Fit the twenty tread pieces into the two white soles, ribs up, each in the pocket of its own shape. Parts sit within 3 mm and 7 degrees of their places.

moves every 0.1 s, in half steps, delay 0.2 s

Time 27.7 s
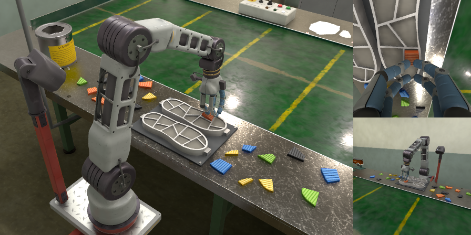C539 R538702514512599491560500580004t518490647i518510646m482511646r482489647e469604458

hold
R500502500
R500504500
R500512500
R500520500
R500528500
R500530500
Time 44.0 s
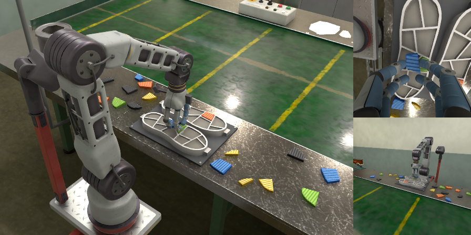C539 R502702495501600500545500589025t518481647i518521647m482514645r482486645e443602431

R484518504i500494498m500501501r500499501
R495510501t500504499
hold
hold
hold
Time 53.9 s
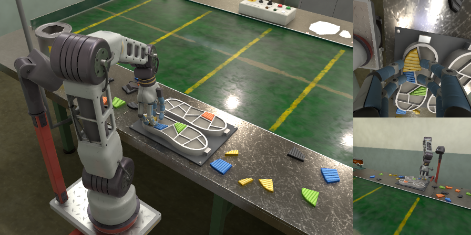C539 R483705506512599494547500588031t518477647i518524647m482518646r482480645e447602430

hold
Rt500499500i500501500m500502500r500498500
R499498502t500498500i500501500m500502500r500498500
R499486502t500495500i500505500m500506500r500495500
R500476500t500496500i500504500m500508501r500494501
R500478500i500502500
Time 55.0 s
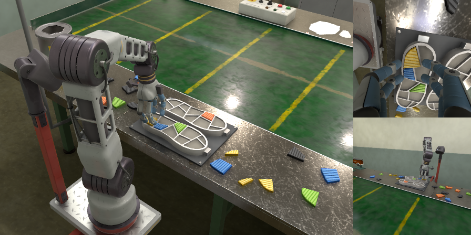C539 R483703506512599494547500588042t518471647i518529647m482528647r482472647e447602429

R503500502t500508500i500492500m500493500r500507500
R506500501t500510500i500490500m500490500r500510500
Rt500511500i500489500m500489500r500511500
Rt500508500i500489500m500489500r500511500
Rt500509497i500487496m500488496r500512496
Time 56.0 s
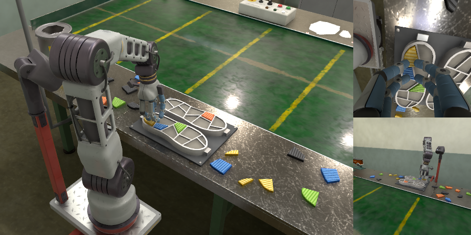C539 R484703506512599494547500588003t518490646i518509646m482510645r482490646e447602430

R498516499t500496502i500507503m500505503r500495503
R500526500t500496502i500507503m500506503r500494503
R499530502i500505502
R500528500m500501501r500499501
Rt500497502i500502502m500499500r500501500
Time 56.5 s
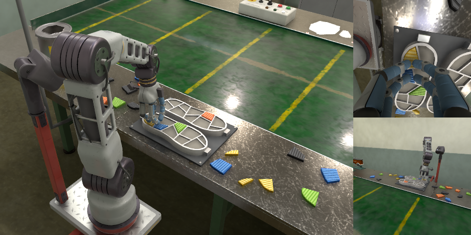C539 R484706506512599494547500588001t518491645i518508645m482510646r482490646e448602431

Rt500502500i500495499m500492497r500509497
Rt500507497i500487495m500484492r500516492
Rt500512496i500482492m500480490r500520490
R501520503t501510497i500486494m500484492r500516492
R500500512498498496500t501502500i500496498m500494496r500506496
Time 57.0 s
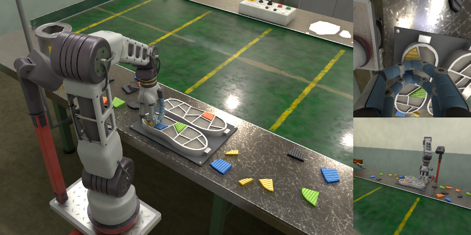C539 R484706506510599494546500589000t518492643i518504643m482506644r482495644e448602431

R496482526498492496500t501488503i500513502m500511501r500489501
R489476549497474498500t500479503i500525503m500523502r500477502
R481478575496452502500t500480503i500525504m500523503r500477503
R475490601493426508500t500488501i500516502
R470494617492406509500
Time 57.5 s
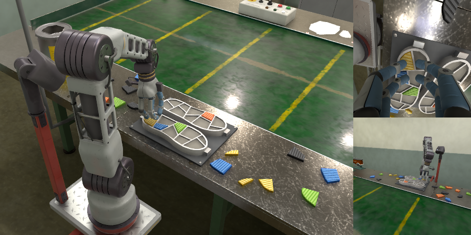C539 R482703513512599494535502594026t518477646i518519646m482519646r482481646e449601434

R467498627494394510500r500497500
R465498630494392510500
R467500631494390510500
R468502630494390510500
R466502629497390510500
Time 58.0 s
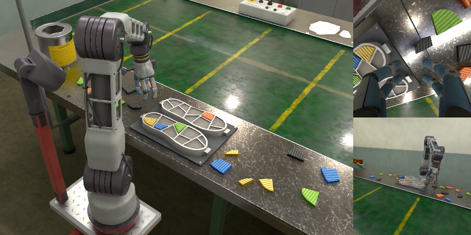C539 R474702543508600495453508588044t518470647i518530647m482530647r482470647e454603457

R466504629497390510500
R466506629499388509500
R469510628499388509500
R469512619500390507500
R474520608501392505500
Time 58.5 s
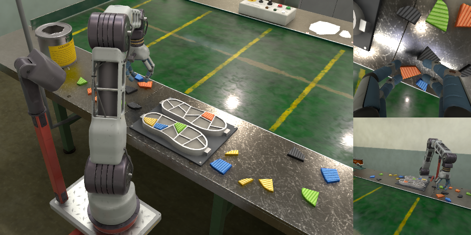C539 R465702579503600498400503501044t518470647i518530647m482530647r482470647e455614491

R479528583501406505500
R483536560502426504500
R491536532502452504500
R496530511502474501500
R502518501502490501500
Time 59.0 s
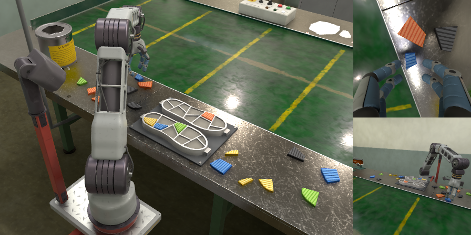C539 R459710599500600499425500434044t518470647i518530647m482530647r482470647e454626508

hold
hold
hold
hold
R499510497t500504500i500496500m500496500r500504500
R500522496t500507500i500492500m500493500r500507500
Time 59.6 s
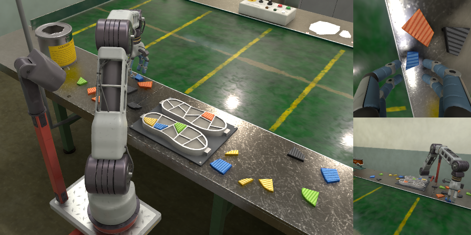C539 R460712599500600500428500430044t518470647i518530647m482530647r482470647e455626508

R500524496t500510500i500489500m500490500r500510500
R501516498t500505500i500494500m500495500r500505500
R500506500t500505500i500494500m500495500r500506500
R500506500t500502499i500497499m500498499r500502499
Rt500505498i500492498m500494498r500506498
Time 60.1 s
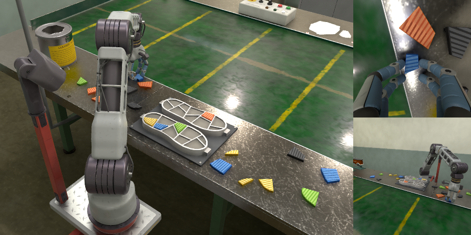C539 R460715598500600500428500431027t518479647i518522647m482521647r482478647e455626508

Rt500506498i500491497m500493498r500506498
Rr500506498
R502496501500502500500t500505499r500503499
R502482501500504500500i500492498
R505464496500516500500
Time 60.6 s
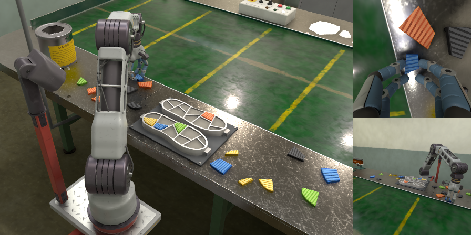C539 R460715598500600500428500431024t518480646i518521646m482514645r482485644e455626508

R511448486500536500500
R528444465500562500500t500503499i500495499m500502501r500498501
R547452440500586500500
R563466421500600500500
R571478412500608500500m500501500
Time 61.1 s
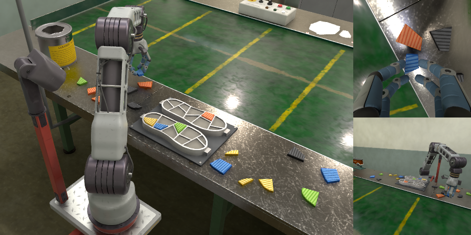C539 R463705593500600500410500457025t518480647i518521646m482514645r482485645e456622504

R576486408498610499500
R577490406498610499500
R577494406498608499500t500504498i500493498m500499499r500501499
R574496407498608499500t500506498i500492498m500498499r500502499
R576498408498610499500
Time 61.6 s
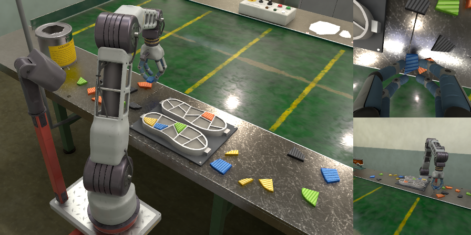C539 R484700568500600500417499555025t518480646i518521646m482515645r482484645e461610481

R577500406498610499500r500501500
R577500406498610499500t500505499
R574502407498608499500
R570504413498608499500
R562506423499608497500
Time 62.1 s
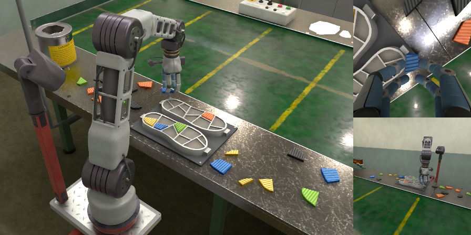C539 R503701544499600500498500600024t518480647i518520647m482514645r482486644e464605465

R552510436499600497500
R541514446500584500500
R529520463500560500500
R516520481498536499500
R506516494498516499500i500493499m500501501r500499501
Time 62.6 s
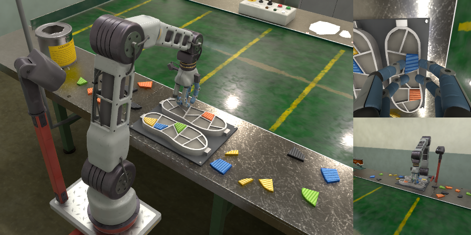C539 R515703530499600500566500575024t518480647i518520647m482514644r482486644e464604459

Rt500504499i500494499
R500502500
R500500500500500500500i500493498
hold
hold
R500506500t500502499i500497499
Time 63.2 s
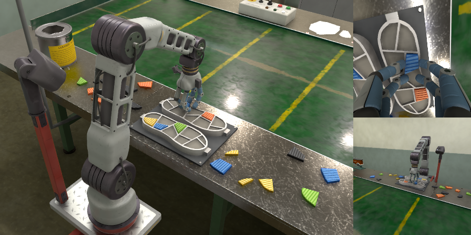C539 R516706528500600500574500567025t518480647i518521647m482515645r482485645e465604459

R498510499500502500500t500501500i500500501
Rt500499500i500501500m500501500r500499500
hold
Rt500498500i500501499m500502500r500498500
R500498500m500502500r500498500
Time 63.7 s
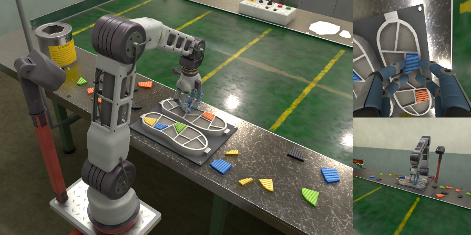C539 R516707528500600500575500566027t518479647i518522648m482515645r482484645e465604459

R500486500t500495500i500505500m500506500r500494500
R500476500t500496500i500504500m500508501r500493501
R500478500m500507501r500493501
Ri500500499m500505501
hold
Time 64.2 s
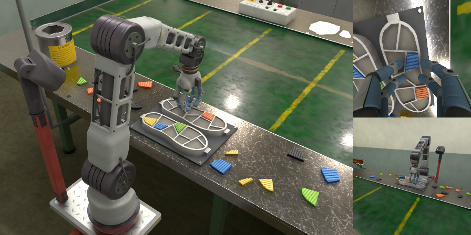C539 R516703528500600500575500566036t518474647i518526647m482523646r482477646e464604458

hold
R501500498494500494500t500503500i500499500m500498500r500501500
R503498499488500488500t500506500i500495500m500494500r500505500
R502498501485500486500t500509500i500492500m500491500r500508500
R502498501487500487500t500510500i500489500m500490500r500511500
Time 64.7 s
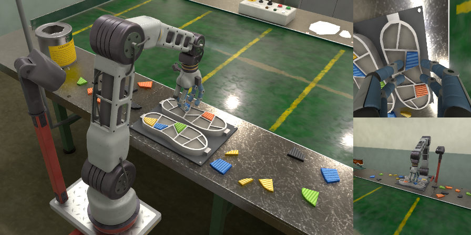C539 R516703528503600496575500566032t518477647i518524646m482523647r482477646e464604459

R499500502491500492500t500506500i500489500m500495500r500510500
Rt500506500i500496500m500495500r500505500
R500502500i500496500m500496500r500503500
R500504500t500507498i500492497m500490497r500508497
R500512500t500501500i500499500m500499500r500501500
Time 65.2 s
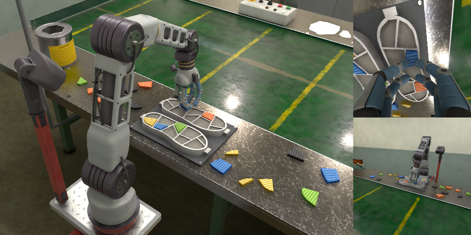C539 R516703528509599489575500566010t518487647i518513646m482514647r482488646e464604461

R500520500i500500501m500500501
R500528500
R500532500t500497501
R500530500i500502501
Rt500497502i500503502
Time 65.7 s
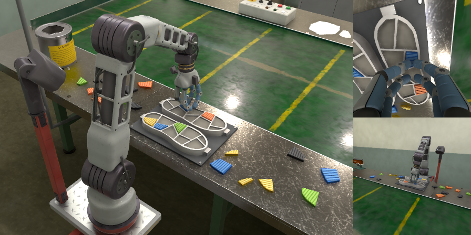C539 R516705528509599490575500566002t518491645i518509645m482511647r482489646e465604462

R499528497t500496502m500500499
Rt500499501i500500501m500496498r500504499
Rt500502499i500494498m500491496r500509496
R503516495t500499501i500498500m500496498r500504498
R512494491497502498500t500486503i500512503m500513502r500487502
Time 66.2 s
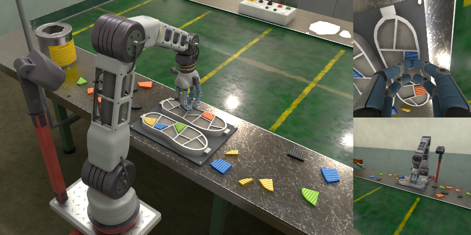C539 R516706528508599491575500566003t518491645i518509645m482509646r482491646e465604461

R533480480498508496500t500471503i500530503m500530502r500470502
R554478464500516496500t500469502i500534502m500534502r500467502
R576486450504526498500m500524500r500477500
R593492437505536499500
R606496430505542499500
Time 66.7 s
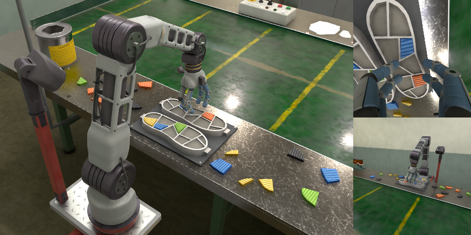C539 R524703523509599490580499560057t518462647i518535647m482535648r482465647e465604460

R608498427505544499500
R610498428505546499500
R610498428505546499500
R610502428505546499500
R610502428505546499500
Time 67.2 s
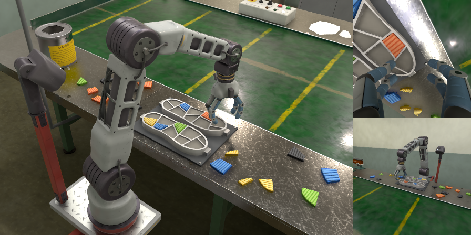C539 R553702503505600494597496523069t518458647i518543647m482542647r482458647e477606458

R610502428504546500500
R611504426504544500500
R611506426504544500500
R610506428503546499500
R605510432503546499500
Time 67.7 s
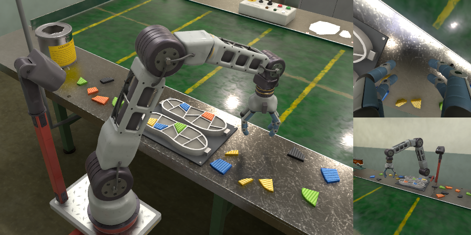C539 R578702486502600497599497487069t518458647i518543647m482542647r482458647e491610456

R596514436504546500500
R581522446503542502500
R561530459502534501500
R538534476502524501500
R519532488501514498500
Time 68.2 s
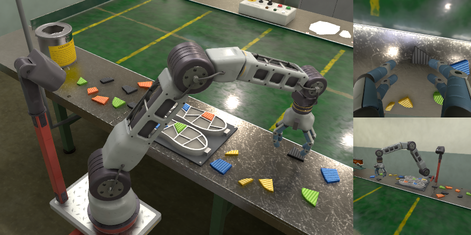C539 R602706470500600499587500450069t518458647i518543647m482542647r482458647e511621453

R506524497500508500500
R500512500
hold
hold
hold
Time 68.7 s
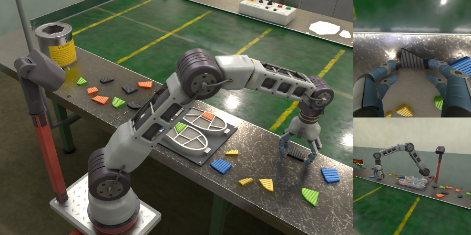C539 R606712468500600500581500442069t518458647i518543647m482542647r482458647e517625452

hold
R500512500t500503500i500497500m500497500r500503500
R502522501t500507500i500493500m500493500r500507500
R502524501500498500500t500510500i500490500m500490500r500510500
R500514500t500503500i500493500m500493500r500506500
R500506500t500505499i500493499m500494499r500507499
Rt500507498i500491498m500491498r500509498
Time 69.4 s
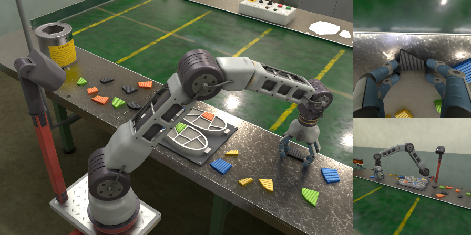C539 R606715468500600500582500442054t518466647i518536647m482535647r482465647e517625452

Rt500507499
Rt500506499i500491499m500494499r500506499
Rt500506499m500496500
R497494501m500498500
R497478501
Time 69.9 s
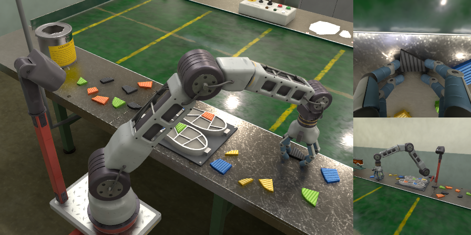C539 R606715468500600500582500442049t518468646i518533646m482527645r482475645e517625452

R486458504500502500500
R464444506i500492499
R429444514500504500500t500505499
R396456520500504500500m500501500r500499500
R374472525500506500500
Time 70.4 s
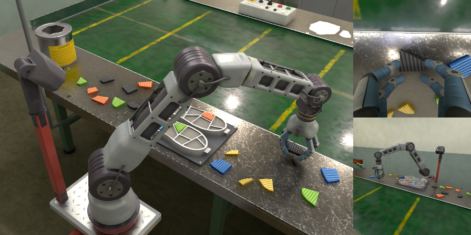C539 R603709469500600500581500442049t518468646i518533646m482525645r482476645e513622452

R364482526
R364490526501506503500
R364492526501506503500
R363494528499506502500
R363494528500506500500
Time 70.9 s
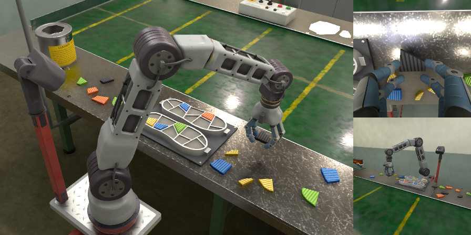C539 R572701475501600500579500438049t518468646i518533646m482525645r482475645e487608450

R364498526502506501500
R364498526501506503500
R363500528499506502500
R363500528499506502500
R368502527502506501500
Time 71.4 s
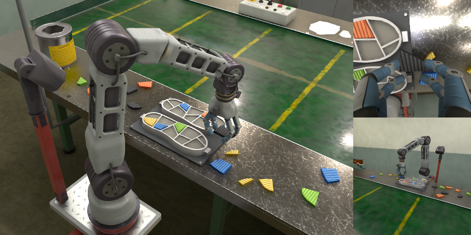C539 R538701482501600500575500434049t518468646i518533646m482526645r482475645e459602444

R376504524501506503500
R390506521501506503500
R410510519
R436514513
R463520508501502503500
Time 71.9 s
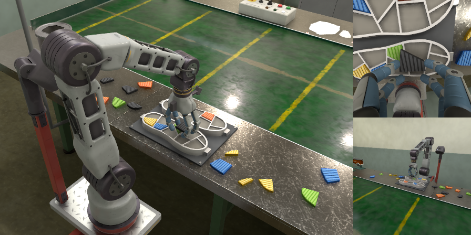C539 R505702488501600500572499430049t518468646i518533646m482526645r482475645e440602430

R481516505
R494510503
R499502502500500500500
hold
hold
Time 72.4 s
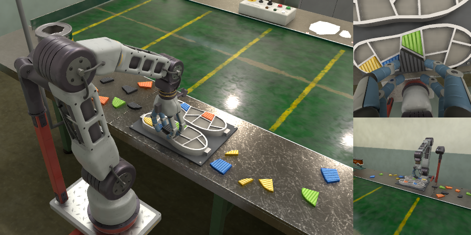C539 R496705490500600500571500429049t518468646i518533646m482526645r482475645e439603427

hold
R503502499t500502500i500496500
R503504499t500499500i500499500
Ri500501500m500501500r500499500
hold
Rt500499500i500501500m500502500r500498500
R500498500i500501500m500502500r500498500
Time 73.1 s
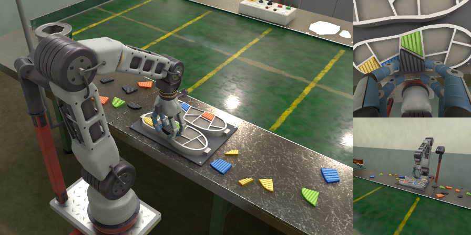C539 R496706490500600500571500429051t518466647i518534647m482526645r482475645e439603427

R500488500t500495500i500505500m500506500r500494500
R500480500t500495500m500509501r500490501
R500484500t500497500i500503500m500509501r500491501
R500494500r500494501
Ri500499500
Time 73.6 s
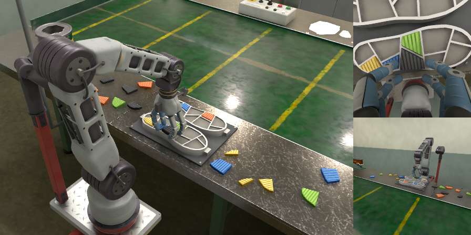C539 R496703490500600500571500429061t518462646i518539647m482533646r482467646e438603426

Rr500498500
R500500500
R498498499t500504500i500497500m500497500r500504500
R497496498496500502500t500507500i500493500m500493500r500508500
R496496500495500504500t500510500i500490500m500490500r500511500
R499500502494500506500t500510500i500489500m500489500r500511500
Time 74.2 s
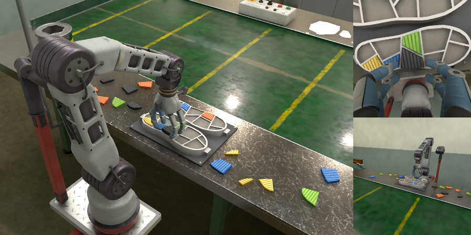C539 R496703490500600500571500429057t518464647i518537647m482536646r482464646e438603426

R502500501494500506500t500511500i500489500m500488500r500511500
R502500501494500506500t500511500i500489500m500488500r500512500
R500500500494500506500t500511500i500488500m500488500r500512500
R500502500494500506500t500510500i500488500m500490500r500510500
R502500501494500506500t500508497i500487495m500488496r500512496
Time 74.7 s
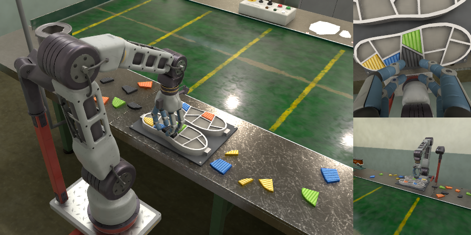C539 R496702490495600495571500429024t518481647i518521647m482519647r482481647e441602428

R502500501494500506500t500501500i500499500m500499500r500501500
Rt500501501i500499501m500500501r500500501
Rt500509497i500487495m500487495r500513495
Rt500500501i500500501m500500501r500500501
R500502500t500498501i500503501
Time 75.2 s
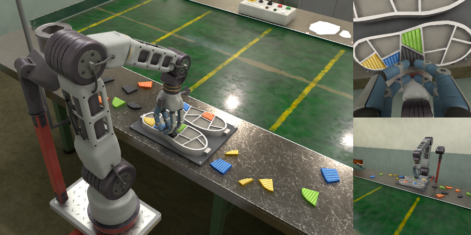C539 R496703490490599491571500429002t518491646i518508645m482508645r482492645e444602432

R500508500i500505502
R500518500
R500526500
R500530500
R500528500
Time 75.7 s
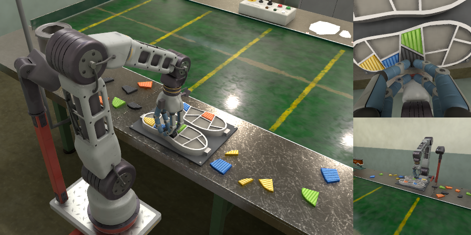C539 R496705490491599491571500429005t518490646i518510646m482511647r482490647e445602433

R500528500t501499501
R500526500496500502500i500501502
Rt501500500i500499500m500496498r500504498
Rt501504499i500492498m500490496r500510496
R500522500t501505498i500490496m500488494r500512494
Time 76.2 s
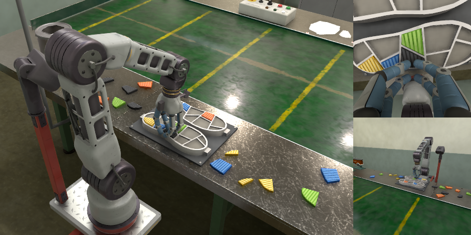C539 R495706490491599492571500429005t518490645i518511645m482511647r482490647e444602433

R497502505t501496501i500501500m500501499r500499499
R491480515t501478504i500522504m500521502r500478502
R477472540497504501500t500466503i500535503m500534502r500465502
R464476565501506498500t500472501i500531502m500531501r500468501
R449488586501506498500t500485500m500519500r500481500
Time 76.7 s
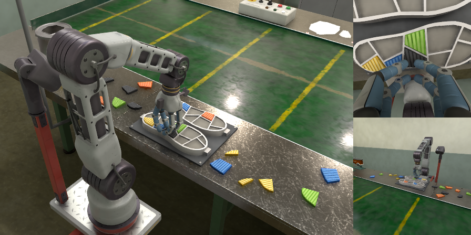C539 R493703494491599491570500429036t519472647i518524647m482523647r482477647e445602433

R443494601502508497500
R438498609502510497500
R434498612505512496500i500501500
R433500614505510496500m500501500
R433500614505510496500
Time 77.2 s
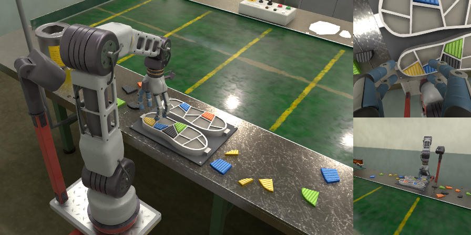C539 R479701519494600492565498424069t519458647i518542647m482542647r482458647e452601443

R435504615504510498500
R436504613505512499500
R436506613506510497500
R437508611506510497500
R441512604505510496500
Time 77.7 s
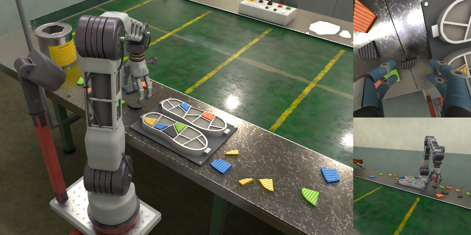C539 R464702544496600495558498419069t519458647i518542647m482542647r482458647e454603459

R448518592505510496500
R459528569504508498500
R471538548505508499500
R485536526
R495530509
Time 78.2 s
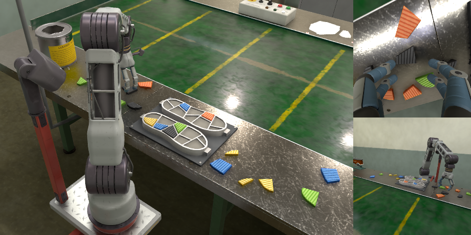C539 R451707567500600499551499414069t519458647i518542647m482542647r482458647e451609479

R500516500
hold
R500500500
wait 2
R500512500t500503500i500497500m500497500r500503500
R499522502t500507500i500493500m500493500r500507500
